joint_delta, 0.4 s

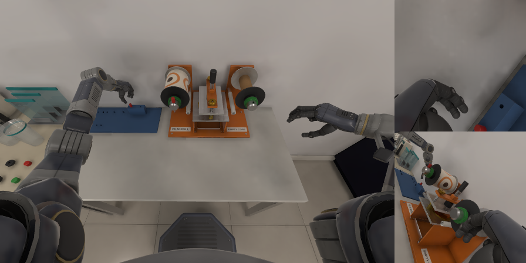R joints 91 49 -54 94 104 -88 -56, 419 -353 262, 30 36 -88, 57 67 47, 60, tips 15 9 124, 24 84 125, 6 84 125, -10 40 66, -22 39 60. L joints 30 67 -41 31 48 -54 -32, 721 379 119, 4 13 -99, -96 27 0, 32, tips 15 -23 125, 24 -70 126, 6 -70 125, -10 -40 66, -22 -39 60. Torso joints 580. Base. Head 0 54. Camera 106 0 671, 58 0 -81, 0 -100 0

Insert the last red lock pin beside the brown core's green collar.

Rt500500500i500500500m500500500r500500499l500500500 L494490503483501520488488t500494500i500507500m500505500r500500499l501499499 B500500500
